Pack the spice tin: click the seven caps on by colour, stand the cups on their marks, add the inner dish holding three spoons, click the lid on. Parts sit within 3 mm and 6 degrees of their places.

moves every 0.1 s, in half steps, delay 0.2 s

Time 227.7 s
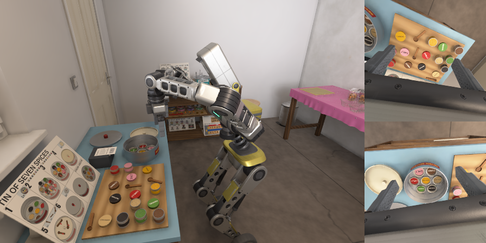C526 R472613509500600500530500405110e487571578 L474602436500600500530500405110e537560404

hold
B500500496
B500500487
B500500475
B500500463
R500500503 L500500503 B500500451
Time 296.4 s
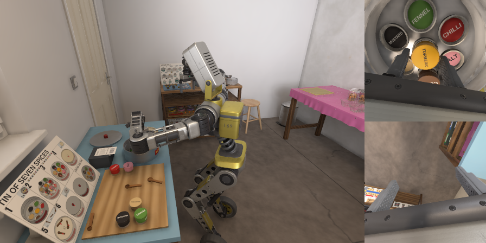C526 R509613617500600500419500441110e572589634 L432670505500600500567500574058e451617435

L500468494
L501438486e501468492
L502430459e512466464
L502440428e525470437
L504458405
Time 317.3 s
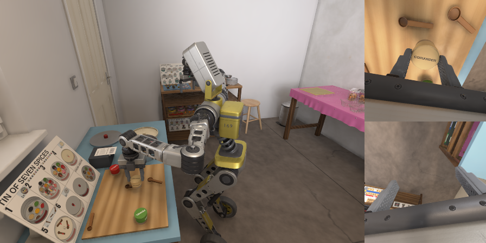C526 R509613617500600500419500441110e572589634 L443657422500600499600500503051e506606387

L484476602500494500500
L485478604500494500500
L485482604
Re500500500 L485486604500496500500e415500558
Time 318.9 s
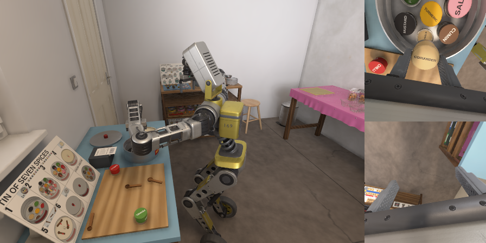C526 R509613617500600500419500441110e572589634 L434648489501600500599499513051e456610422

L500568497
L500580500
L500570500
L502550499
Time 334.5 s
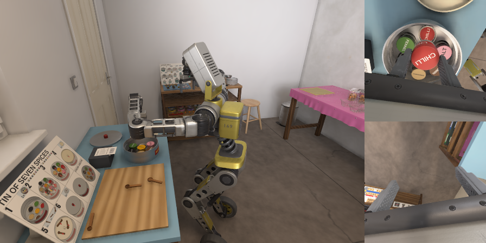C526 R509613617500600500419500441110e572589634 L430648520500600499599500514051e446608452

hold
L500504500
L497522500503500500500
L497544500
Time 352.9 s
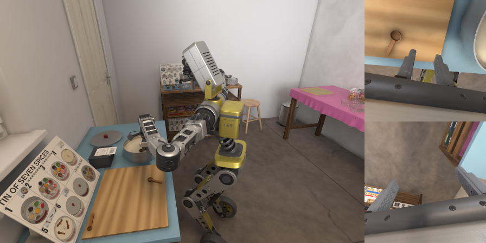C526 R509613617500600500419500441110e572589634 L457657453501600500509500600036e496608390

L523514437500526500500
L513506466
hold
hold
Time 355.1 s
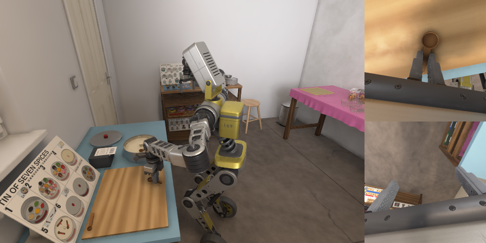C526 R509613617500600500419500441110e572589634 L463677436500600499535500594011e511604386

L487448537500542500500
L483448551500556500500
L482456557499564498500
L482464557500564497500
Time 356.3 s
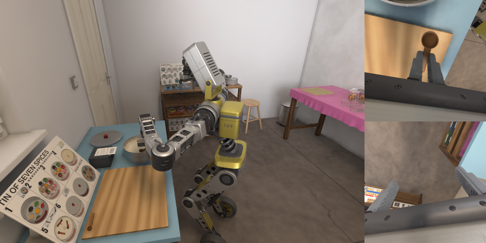C526 R509613617500600500419500441110e572589634 L454657464501600499600499506011e479610398

L483494548500562500500
L484496550500562500500
L484498550500564500500
L484498550502564499500
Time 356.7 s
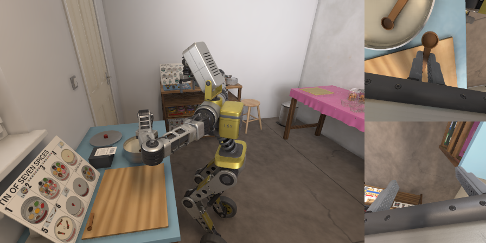C526 R509613617500600500419500441110e572589634 L450656477500600499588499453011e466610409

L483498551502564499500
L483498551501564502500
L483498554501562502500
L482500557500562500500e468496555
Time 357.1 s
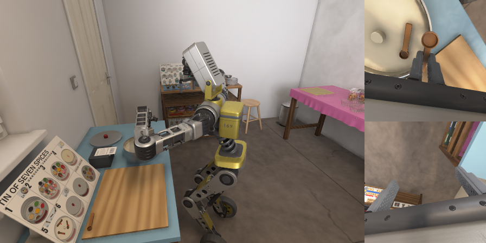C526 R509613617500600500419500441110e572589634 L446655488501600499556499417011e458611420

L481502558500564500500e471494559
L481500561500564500500
L479500568502564499500
L477502572502562499500
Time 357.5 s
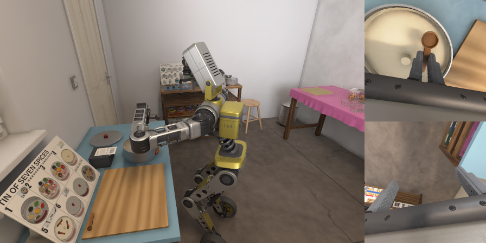C526 R509613617500600500419500441110e572589634 L442655501500600499510499401011e451611432

L479504568501552502500
L482502557501538502500
L489500533501522502500
hold
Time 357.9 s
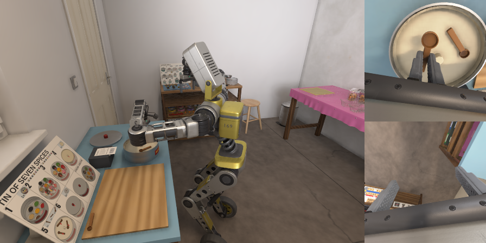C526 R509613617500600500419500441110e572589634 L438656514501600499472499404011e448611444

hold
hold
L500526500500498500500
L497548500
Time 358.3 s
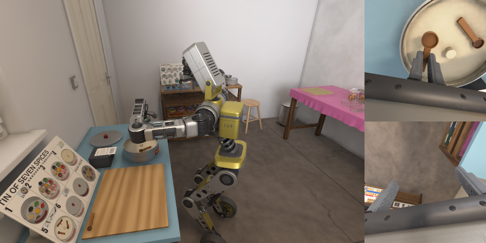C526 R509613617500600500419500441110e572589634 L436656518500600500462500407011e447611448

L499546498502498499500
L500532500
L500516500
L500504500
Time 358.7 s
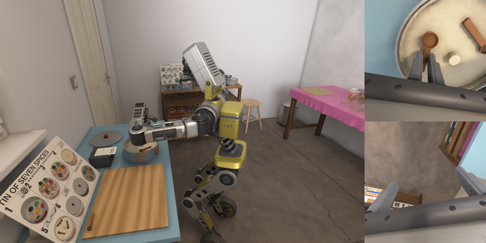C526 R509613617500600500419500441110e572589634 L436664518500600500464500407011e447615447

hold
hold
L500500500500500500519
hold
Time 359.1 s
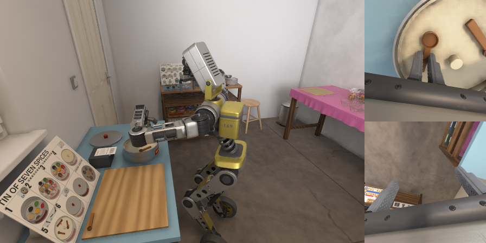C526 R509613617500600500419500441110e572589634 L436665518500600500464500407011e447616447

hold
hold
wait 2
L500468500
L498440494500496500500
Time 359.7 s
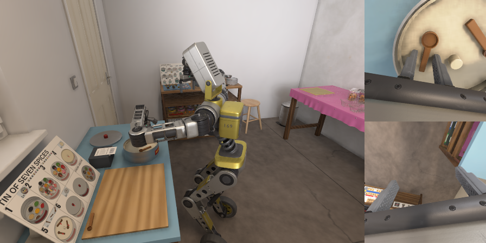C526 R509613617500600500419500441110e572589634 L436665518500600500464500407030e447616447

L492440462500486500500
L482458426499476498500
L477480404499466498500
L476498397500460500500
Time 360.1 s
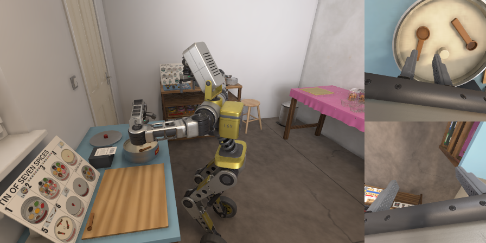C526 R509613617500600500419500441110e572589634 L434654510500600500473500404030e449611440

L474506394500456500500
L474508394497452500500
L475508393497448500500
L475506393500446500506e549494430
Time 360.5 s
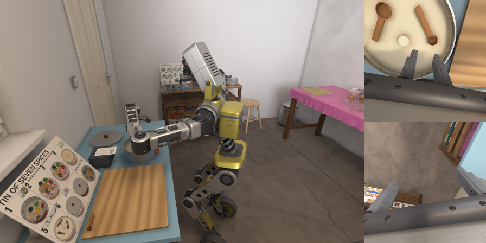C526 R509613617500600500419500441110e572589634 L429654490501600500502500400030e454611426

L475506393500444500500e549492438
L475506393498442501500
L474506394498440501500
L474506394500438500500
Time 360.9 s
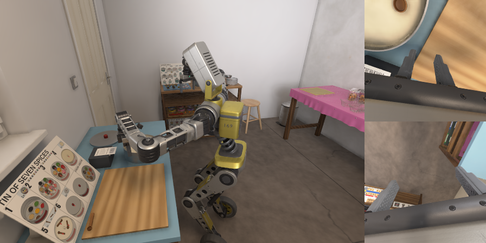C526 R509613617500600500419500441110e572589634 L423656463500600500548500412036e468610407

L475508393499440498500
L475508393499440498500
L474506394498442501500
L474506394498442501500
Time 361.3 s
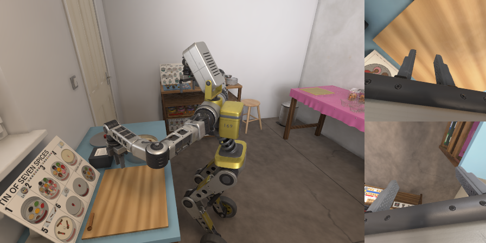C526 R509613617500600500419500441110e572589634 L417657439501600500582499443036e477610400

L475506393498444501500
L475506393498448501500
L474506394498450501500
L474506394500454500500
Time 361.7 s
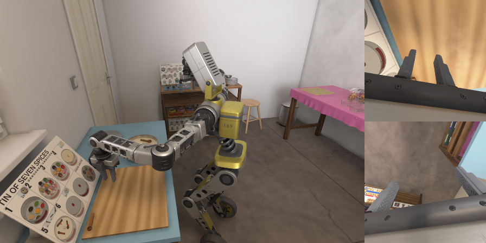C526 R509613617500600500419500441110e572589634 L412659415501600500599499483036e481610397

L475506393500458500500
L475506396498464501500
L478506411498472501500
L482504432497480500500
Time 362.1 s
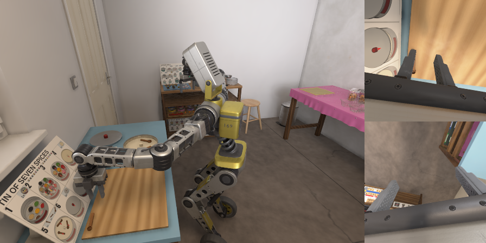C526 R509613617500600500419500441110e572589634 L406660392501600501599499516036e477611399

L488502463
L495500491
hold
hold
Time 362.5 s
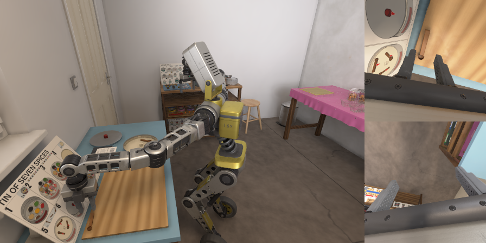C526 R509613617500600500419500441110e572589634 L404661382501600500597499525036e472611403

L496522501
L494544502501502502500
L496562501
L500568500e500512500
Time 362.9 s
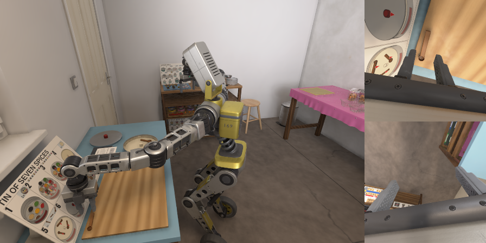C526 R509613617500600500419500441110e572589634 L403665383500600500597500524036e472612403

L500552500
L498526501
L500512500
hold
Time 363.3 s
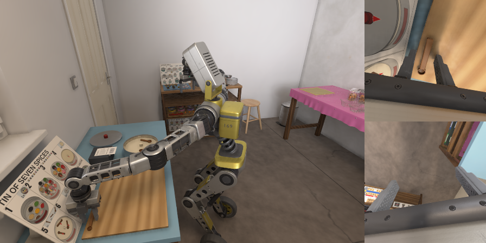C526 R509613617500600500419500441110e572589634 L403676383500600500597500524036e472614404

L500500500
L500498500500500500464
hold
L500500500
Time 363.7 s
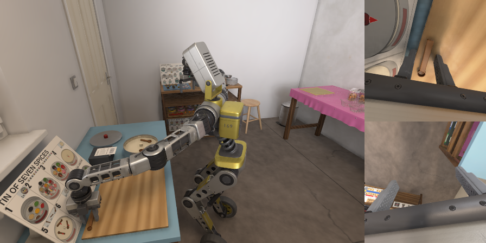C526 R509613617500600500419500441110e572589634 L403677383500600500597500524030e472615404

hold
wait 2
L513484503500482500500
L527470504500464500500
L539468506500450500500
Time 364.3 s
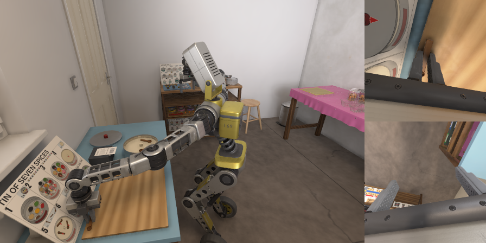C526 R509613617500600500419500441110e572589634 L404675383500600500596500529011e473614403

L547474510500440500500
L550480510500436500500
L547484510500436500500
L545488510502436499500
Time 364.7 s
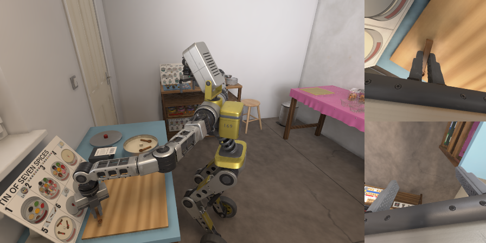C526 R509613617500600500419500441110e572589634 L413670384500600499579501562011e482611396

L543490508502436499500
L540492508501436502500
L538492508501436502500
L538492508502436499500
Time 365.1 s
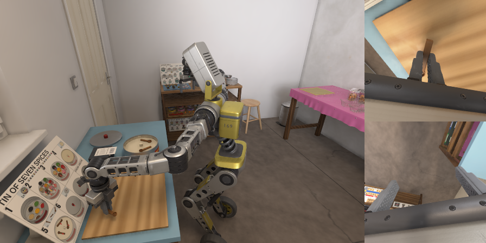C526 R509613617500600500419500441110e572589634 L422667386500600499541501591011e493608391

L536492506502436499500
L536492506500436500500e536494490
L536490506500436500500e535498492
L535492507502436499500
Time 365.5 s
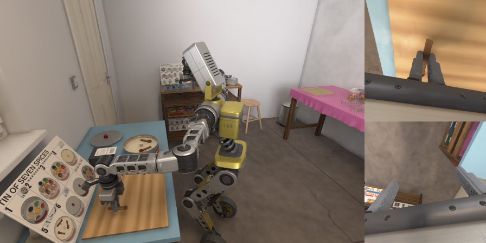C526 R509613617500600500419500441110e572589634 L432665388499600500487500599011e504605387

L535494507502436499500
L536492506500436500500
L536492506500436500500
L535492507500436500500
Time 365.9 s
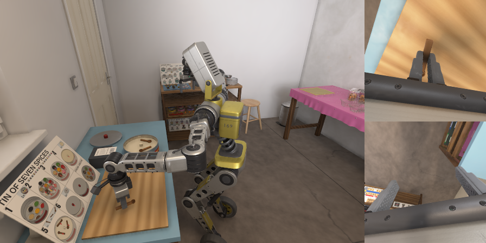C526 R509613617500600500419500441110e572589634 L438664389500600500447500585011e510604386

L535492507500436500500e533494499
L536490506500436500500e536498499
L536492506502436499500e534494500
L538492508502436499500e533492501
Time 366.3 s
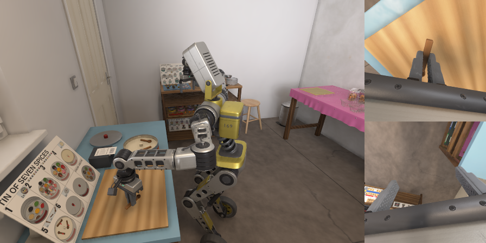C526 R509613617500600500419500441110e572589634 L446662391499600499413500550011e518602386

L538492508500436500500e538496502
L540490508500436500500
L543490508502436499500
L543490508502436499500
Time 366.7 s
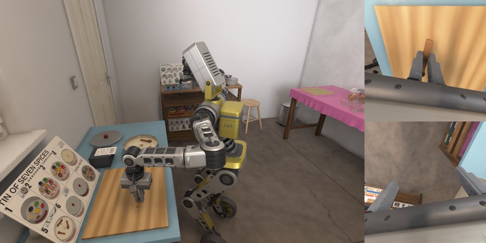C526 R509613617500600500419500441110e572589634 L456660392500600499400499497011e528600386

L546490508500436500500
L550490510500436500500e552492512
L553488510500438500500e554494515
L552488509502446499500e553494516
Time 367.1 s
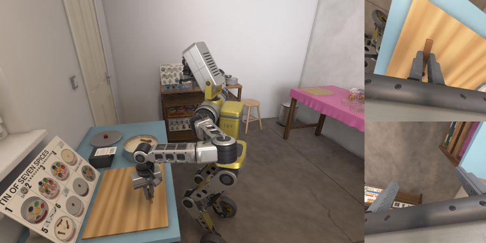C526 R509613617500600500419500441110e572589634 L466657394500600499413499450011e538597389

L546490508502458499500
L525494505500476500500
L508498501
hold
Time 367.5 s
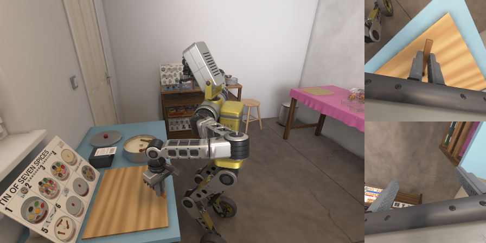C526 R509613617500600500419500441110e572589634 L475655396500600500433500426011e547596391

hold
hold
B500500496
B500500490
B500500482
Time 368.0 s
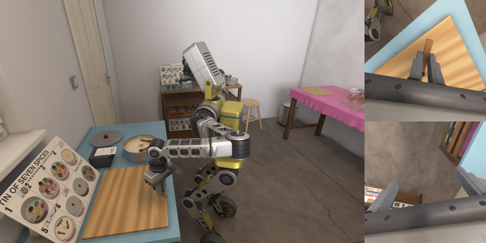C526 R509613617500600500419500441110e572589634 L476655396500600500433499425011e548596392

B500500475
L498500501 B500500467
R501500502 B500500461
L498500501 B500500454
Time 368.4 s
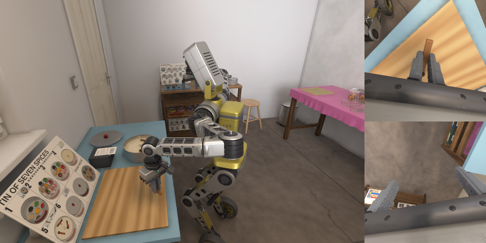C526 R516613619500600500416500446110e579589633 L469655401500600500429499430011e542596392

B500500448
R502500499 B500500443
B500500438
B500500433
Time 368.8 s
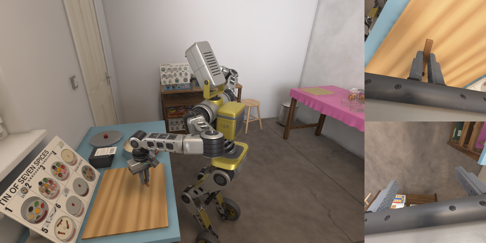C526 R533613624500600500409500459110e596589628 L454655415500600500419500441011e526596395

L500500503 B500500429
B500500426
B500500423
B500500420
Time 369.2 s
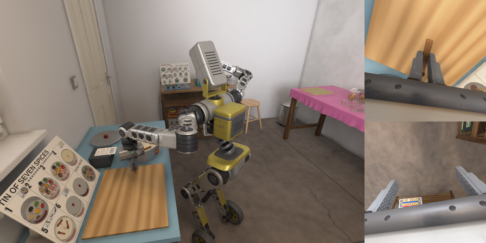C526 R558613625500600500402500479110e620589617 L437655438500600500409500459011e504596403

B500500419
B500500418
B500500418
B500500418
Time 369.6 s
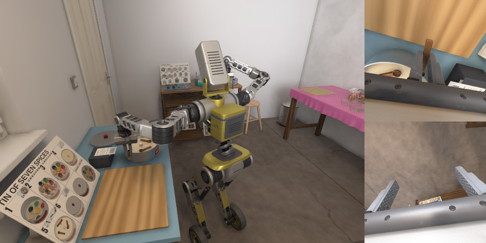C526 R587613620500600500400500504110e645589597 L424655469500600500401500483011e480596418

B500500419
B500500421
B500500424
B500500427
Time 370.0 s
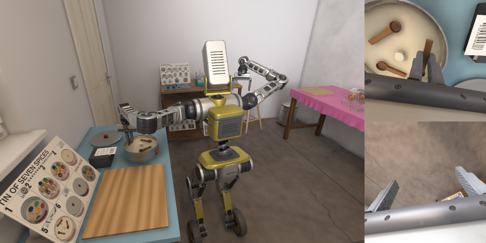C526 R614613608500600500404500529110e664589572 L418655502500600500400500508011e460596439

B500500431
B500500435
L499500498 B500500440
B500500445
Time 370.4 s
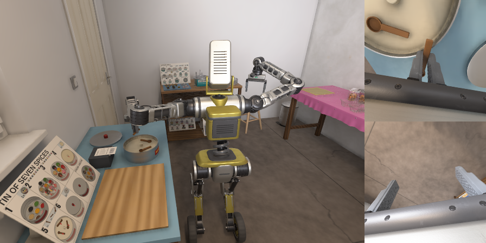C526 R637613590500600500414500551110e678589539 L421655535499600500405500532011e445596467

B500500451
B500500458
B500500464
B500500471
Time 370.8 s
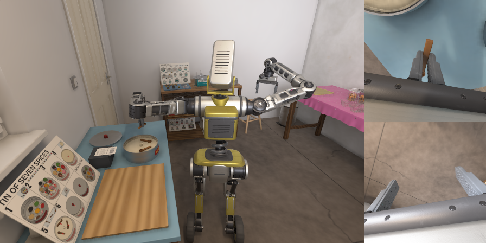C526 R648613578500600500422500563110e681589523 L426655553499600500411500545011e441596481

B500500478
R500500503 L499500498 B500500485
B500500492
R498500501 L499500498 B501500501
